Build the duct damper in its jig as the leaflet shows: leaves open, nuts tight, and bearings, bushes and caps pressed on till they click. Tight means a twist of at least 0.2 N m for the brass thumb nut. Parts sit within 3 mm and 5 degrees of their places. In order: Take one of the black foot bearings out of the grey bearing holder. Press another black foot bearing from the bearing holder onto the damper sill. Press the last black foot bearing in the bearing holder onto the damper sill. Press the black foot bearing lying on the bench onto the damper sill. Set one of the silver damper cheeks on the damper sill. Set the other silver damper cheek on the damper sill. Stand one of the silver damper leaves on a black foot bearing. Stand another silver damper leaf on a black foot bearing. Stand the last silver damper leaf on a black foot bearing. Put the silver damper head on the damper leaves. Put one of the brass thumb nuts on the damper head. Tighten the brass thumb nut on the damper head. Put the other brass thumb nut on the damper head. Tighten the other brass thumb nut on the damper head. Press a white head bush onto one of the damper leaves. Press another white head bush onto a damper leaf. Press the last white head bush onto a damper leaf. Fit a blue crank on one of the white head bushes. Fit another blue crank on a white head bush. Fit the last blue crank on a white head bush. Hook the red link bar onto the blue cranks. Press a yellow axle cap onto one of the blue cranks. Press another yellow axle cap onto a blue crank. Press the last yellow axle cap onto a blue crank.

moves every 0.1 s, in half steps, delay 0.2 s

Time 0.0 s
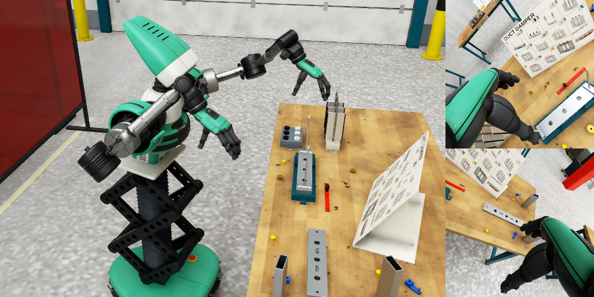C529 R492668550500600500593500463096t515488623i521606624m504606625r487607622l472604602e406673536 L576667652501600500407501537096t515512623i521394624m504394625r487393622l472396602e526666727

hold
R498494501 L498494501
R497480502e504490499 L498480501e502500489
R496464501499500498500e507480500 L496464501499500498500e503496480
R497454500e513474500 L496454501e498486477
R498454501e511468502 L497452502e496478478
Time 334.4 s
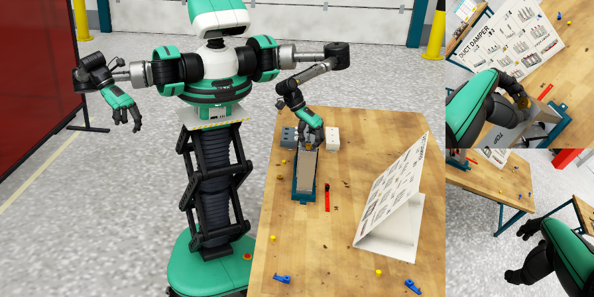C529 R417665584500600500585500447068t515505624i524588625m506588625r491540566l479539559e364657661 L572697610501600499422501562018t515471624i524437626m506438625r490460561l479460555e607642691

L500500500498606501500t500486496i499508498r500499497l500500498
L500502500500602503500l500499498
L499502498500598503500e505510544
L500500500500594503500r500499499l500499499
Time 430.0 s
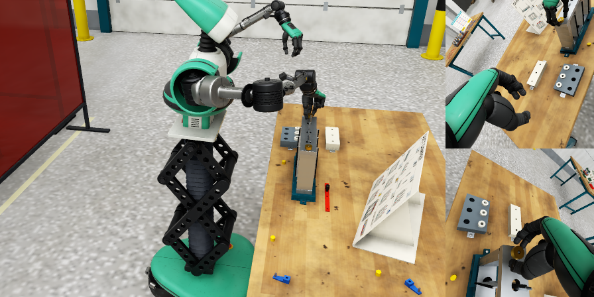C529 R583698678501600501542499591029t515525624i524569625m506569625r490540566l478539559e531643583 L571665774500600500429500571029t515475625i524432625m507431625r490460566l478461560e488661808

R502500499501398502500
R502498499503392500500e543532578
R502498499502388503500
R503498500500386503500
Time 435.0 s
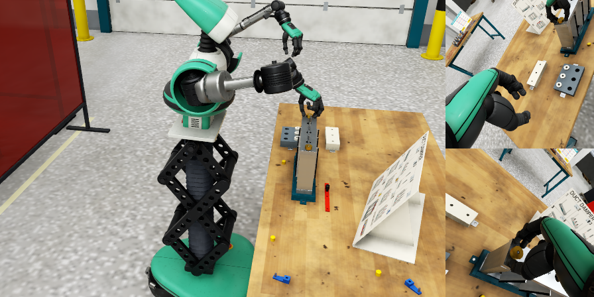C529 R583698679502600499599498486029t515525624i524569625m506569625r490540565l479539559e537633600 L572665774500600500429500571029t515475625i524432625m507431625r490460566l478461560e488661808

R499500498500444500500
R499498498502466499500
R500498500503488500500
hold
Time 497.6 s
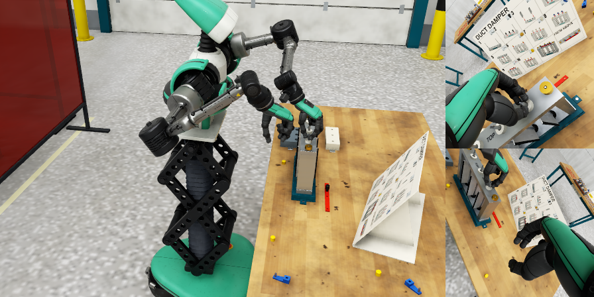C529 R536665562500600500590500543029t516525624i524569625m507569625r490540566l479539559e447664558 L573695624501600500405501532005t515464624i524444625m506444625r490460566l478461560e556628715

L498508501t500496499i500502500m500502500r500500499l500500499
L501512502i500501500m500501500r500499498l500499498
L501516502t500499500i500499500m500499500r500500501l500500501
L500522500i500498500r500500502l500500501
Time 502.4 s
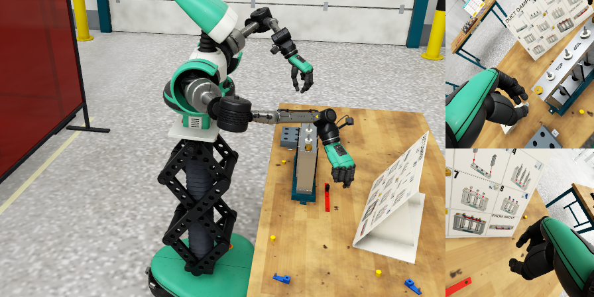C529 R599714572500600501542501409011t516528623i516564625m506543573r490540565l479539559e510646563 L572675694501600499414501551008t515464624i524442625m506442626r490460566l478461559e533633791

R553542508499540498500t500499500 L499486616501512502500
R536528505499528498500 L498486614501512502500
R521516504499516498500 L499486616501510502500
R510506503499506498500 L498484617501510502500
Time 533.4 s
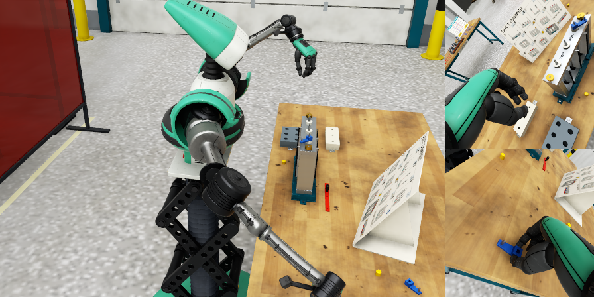C529 R562750470500600501526499597005t515533625i515563626m507544574r490540566l478539560e498663485 L576665705500600500427500568008t515464624i524442625m506442626r490460566l478461559e493663737

Rm500500497l501501497
Rt501510498i501492498m500500497r500500497
Rm500500497r500500497l501501498
Rm500500497l500500498
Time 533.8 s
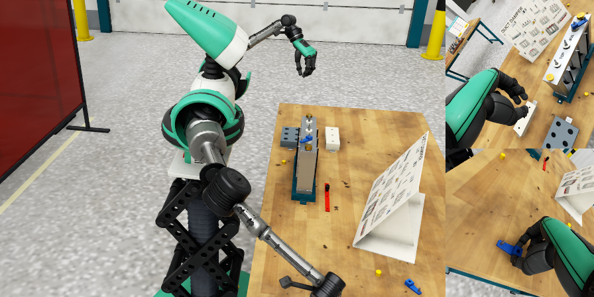C529 R562750470500600501526499597004t515534624i516562625m507544571r490540563l479540557e498663485 L576665705500600500427500568008t515464624i524442625m506442626r490460566l478461559e493663737

Rt501509497m500500497r500500497l500500498
hold
Ri501491497m500500497r500501497l500501498
hold
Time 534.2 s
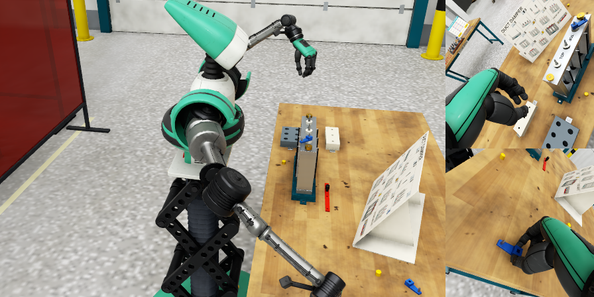C529 R562750470500600501526499597004t515534625i515563626m507544567r490540559l479540554e498663485 L576665705500600500427500568008t515464624i524442625m506442626r490460566l478461559e493663737

Rm500500497r500501498l500501498
hold
R500498500
Rm500501499r500501499l500501499
hold
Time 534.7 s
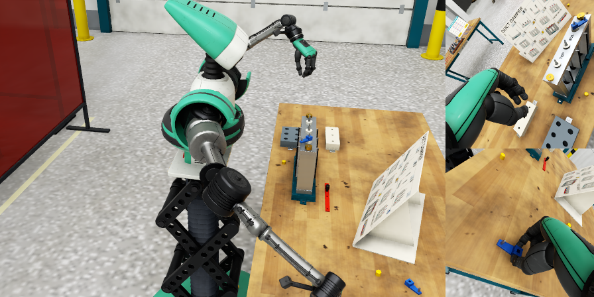C529 R562750470500600501526499597004t515534624i515562625m507544564r490541557l478541552e498663485 L576665705500600500427500568008t515464624i524442625m506442626r490460566l478461559e493663737

hold
R498492501
R498484501
R501470504r499501499
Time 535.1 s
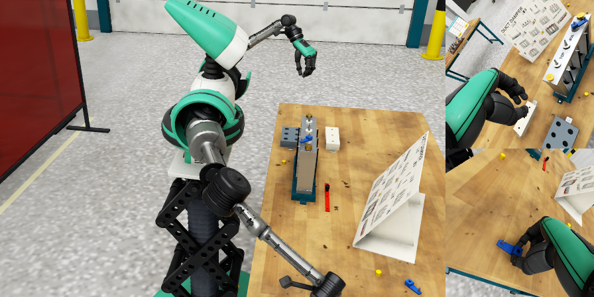C529 R562749470500600501526499597005t515534624i515562625m507545563r490542556l478542551e498663484 L576665705500600500427500568008t515464624i524442625m506442626r490460566l478461559e493663737

R501456512500498500500
R502442526500494500500
R504430542502492499500
R506426561500490500500
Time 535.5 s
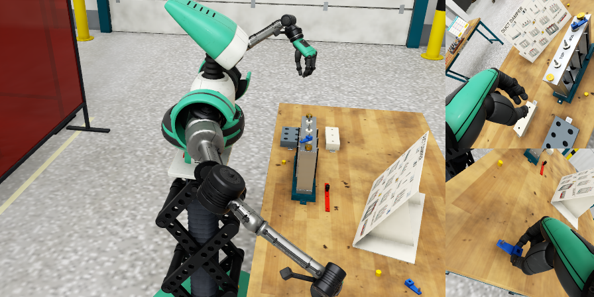C529 R562740472500600501524499597005t515534624i515562625m507545563r489543556l478542551e493659483 L576665705500600500427500568008t515464624i524442625m506442626r490460566l478461559e493663737

R509424576500488500500
R511424584500486500500
R509424586501486502500
R509424588501486502500
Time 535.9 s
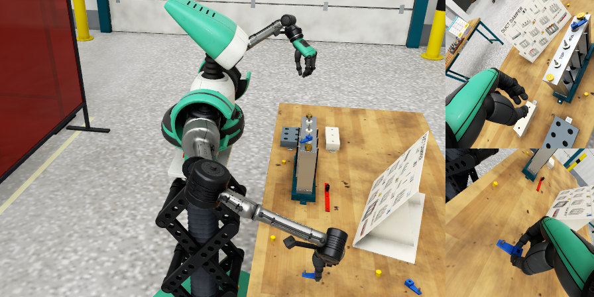C529 R563724488500600500516499599005t515534624i515562625m507545563r489543555l478542551e485655482 L576665705500600500427500568008t515464624i524442625m506442626r490460566l478461559e493663737

R509424588503484500500
R511424587502484499500
R511424587500486500500
R511426587501486502500
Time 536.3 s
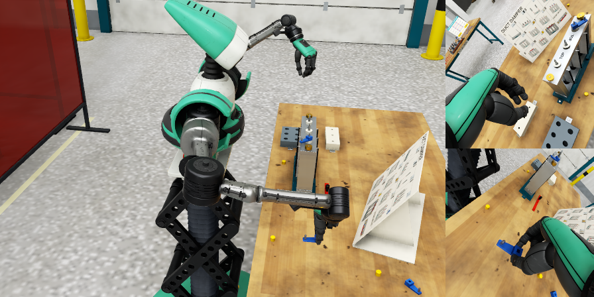C529 R565706509501600500503499600005t515534624i515562625m507545563r489543555l478542551e485653482 L576665705500600500427500568008t515464624i524442625m506442626r490460566l478461559e493663737

R511426587501484502500e534482502
R509426588500484500500e540478503
R509428588500486500500e545478506
R510440593501486502500e550482510
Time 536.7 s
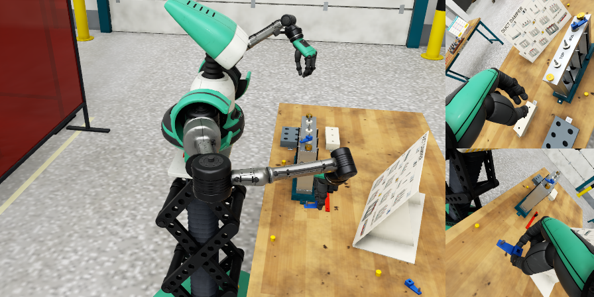C529 R567691526500600500493500600005t515534624i515562625m507545563r489543555l478542551e491650482 L576665705500600500427500568008t515464624i524442625m506442626r490460566l478461559e493663737

R511448597503486500500e556482515
R511466602502486499500e563482520
R511482607502484499500e566480525
R511490612502484499500
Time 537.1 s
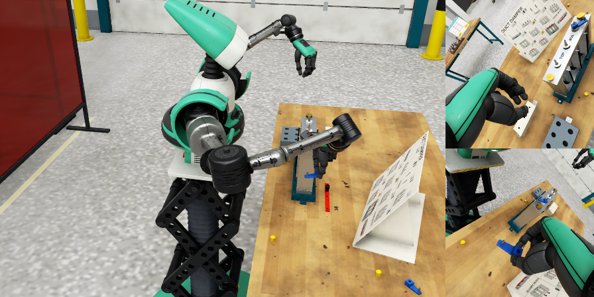C529 R569681547500600500483500598005t515534624i515562625m507545563r489543555l478542551e503646486 L576665705500600500427500568008t515464624i524442625m506442626r490460566l478461559e493663737

R511496614500486500500
R512502616500486500500
R514500615502486499500e578486554
R514500615502486499500e577484562
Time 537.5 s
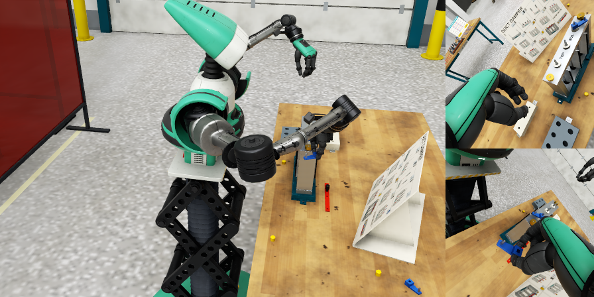C529 R571680575499600500470500595005t515534624i515562625m507545563r489543555l478542551e520643494 L576665705500600500427500568008t515464624i524442625m506442626r490460566l478461559e493663737

R512500616502486499500e575488569
R512500616502486499500e571490577
R514500615502486499500e567490585
R514500615502486499500e561494591
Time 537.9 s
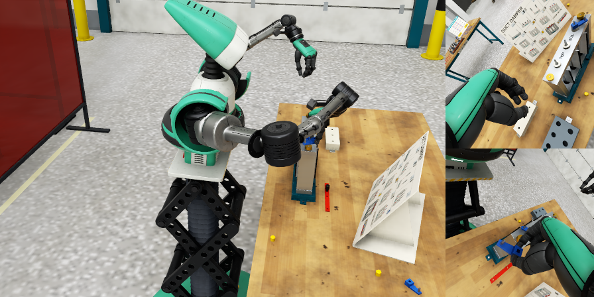C529 R573680596499600500461500592005t515534624i515562625m507545563r489543555l478542551e536639509 L576665705500600500427500568008t515464624i524442625m506442626r490460566l478461559e494664737

R514498615503486498500e555498596
R514500615503486498500e548500604
R514502615500486497500e539502608
R512508606500486497500e529506606
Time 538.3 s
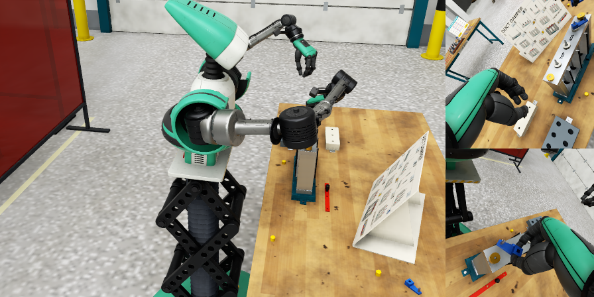C529 R575680624499600500450500587005t515534624i515562625m507545563r489543555l478542551e548638530 L576665705500600500427500568008t515464624i524442625m506442626r490460566l478461559e493663737

R513514593502488499500e518508597
R510520570502492499500e511512574
R508522547502494499500e504514549
R505520524
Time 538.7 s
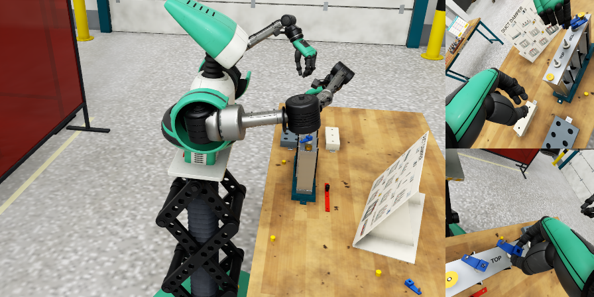C529 R577682642499600500444500583005t515534624i515562625m507545563r489543555l478542551e552640551 L576665706500600500427500568008t515464624i524442625m506442626r490460566l478461559e493663737

R503516508
R500510500
R499504498502500499500
hold
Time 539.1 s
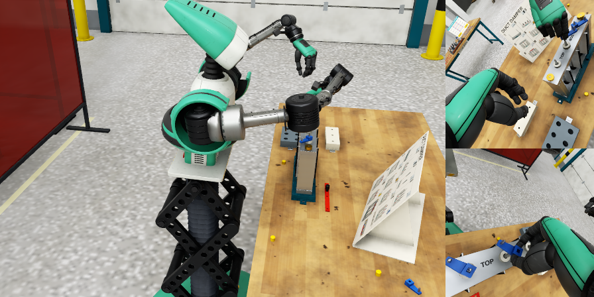C529 R577686645500600500443500582005t515534624i515562625m507545563r489543555l478542551e553642555 L576665705500600500427500568008t515464624i524442625m506442626r490460566l478461559e493663737

hold
hold
R500500497
R500502497
R499506496501500502500
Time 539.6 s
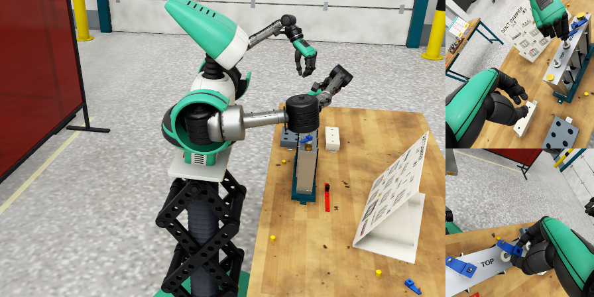C529 R577686645500600501443499582005t515534624i515562625m507545563r489543555l478542551e553642554 L576665706500600500427500568008t515464624i524442625m506442626r490460566l478461559e493663737

R499506496502500503500
R500506497
R500506500
R501508502
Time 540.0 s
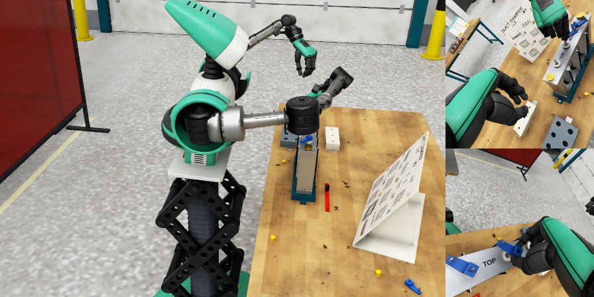C529 R577688644499600502443498582005t515534624i515562625m507545563r489543555l478542551e553643553 L576665705500600500427500568008t515464624i524442625m506442626r490460566l478461559e493663737

R500506503
R500506503
R500506500
R499508498
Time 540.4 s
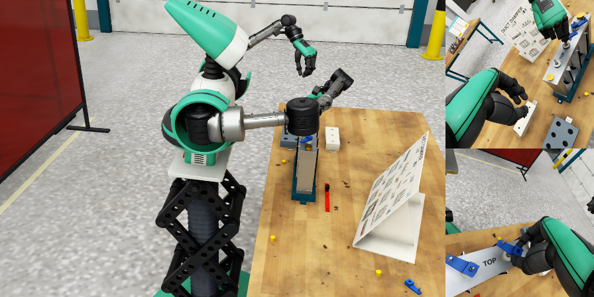C529 R578689644499600502443498582005t515534624i515562625m507545563r489543555l478542551e553644554 L576665706500600500427500568008t515464624i524442625m506442626r490460566l478461559e493663737

R499508498
R500508500
R500506500
R500506500
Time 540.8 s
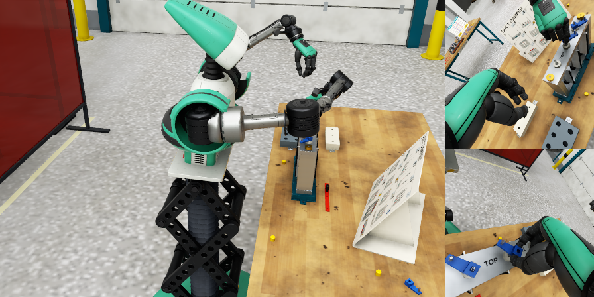C529 R577691644499600502443498582005t515534624i515562625m507545563r489543555l478542551e553645553 L576665705500600500427500568008t515464624i524442625m506442626r490460566l478461559e493663737

R500506500
R500506500
R499508498
R499510498
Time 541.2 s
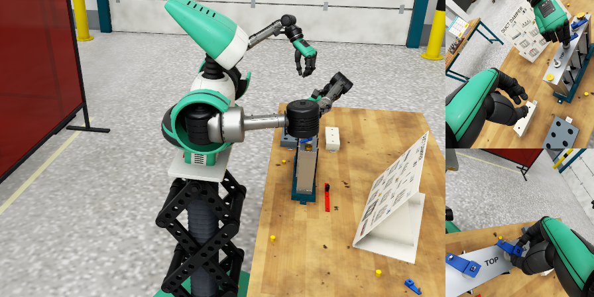C529 R578692644499600502443498582005t515534624i515562625m507545563r489543555l478542551e553646553 L576665705500600500427500568008t515464624i524442625m506442626r490460566l478461559e493663737

R500510500
R500510500
R500508500
R499506498
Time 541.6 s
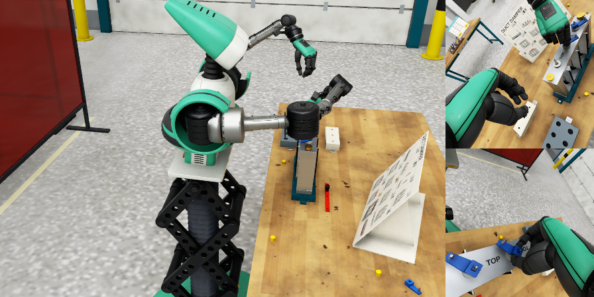C529 R577695644499600502443498582005t515534624i515562625m507545563r489543555l478542551e553647553 L576665705500600500427500568008t515464624i524442625m506442626r490460566l478461559e493663737

hold
hold
R500500500
hold
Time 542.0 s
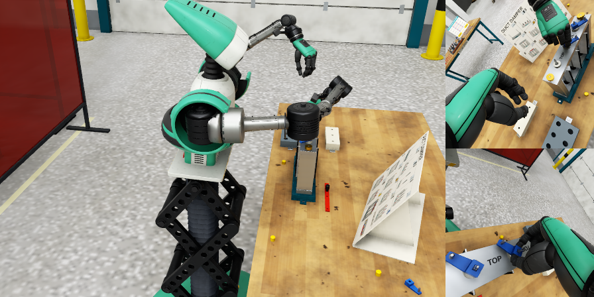C529 R577695644499600502443498582005t515534624i515562625m507545563r489543555l478542551e553648553 L576665705500600500427500568008t515464624i524442625m506442626r490460566l478461559e493663737

hold
Rt500504499i501495499
Rt499500500i500499500
Rt500499500i500501500
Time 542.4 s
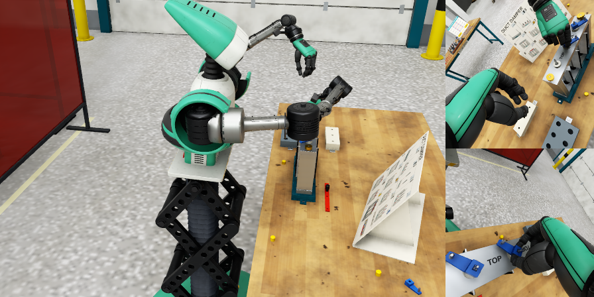C529 R577695644499600502443498582005t515534624i515563625m507545563r489543555l478542551e553648553 L576665705500600500427500568008t515464624i524442625m506442626r490460566l478461559e493663737

Rt500499500i500502500
Rt501498500i500502500
Rt501497500i500503500
Rt500495500i500503500m500500502r500499501l500499501
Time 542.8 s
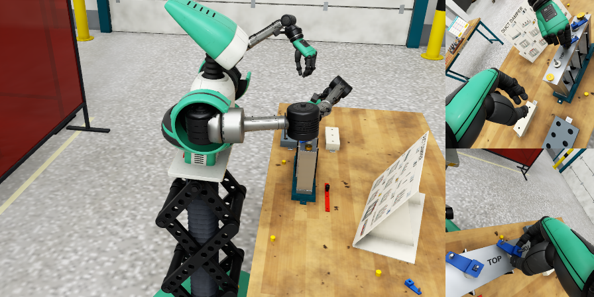C529 R577695644499600502443498582008t515532625i515565625m507545563r489543555l478542551e553648553 L576665705500600500427500568008t515464624i524442625m506442626r490460566l478461559e493663737

Ri500501500m500499505r500499502l501498505
Rm499498507r500500505l500499503
Rm499499507r500499504l501499505
Rt500499500m500500505r500499506l500500503
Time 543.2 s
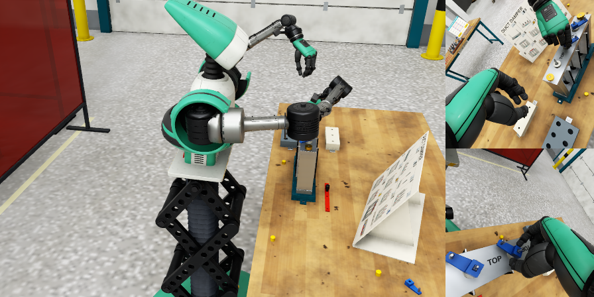C529 R577695644499600502443498582013t515527625i515567625m507544568r490542558l478541554e553648553 L576665705500600500427500568008t515464624i524442625m506442626r490460566l478461559e493663737

Rm500500502r500499505
Rm500500502r500499504l500500502
Rm500500502r500500502
hold
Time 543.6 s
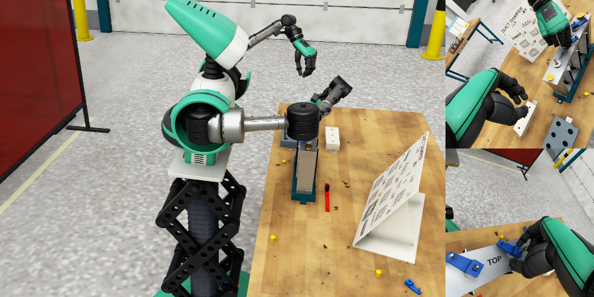C529 R577695644499600502443498582014t515526625i515567626m506543573r490540565l478540558e553648553 L576665705500600500427500568008t515464624i524442625m506442626r490460566l478461559e493663737

Rl501499501
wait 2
R500492500e500486503
R500482500e498482501
R502466499
R502456493500502500500t500498500i500502500
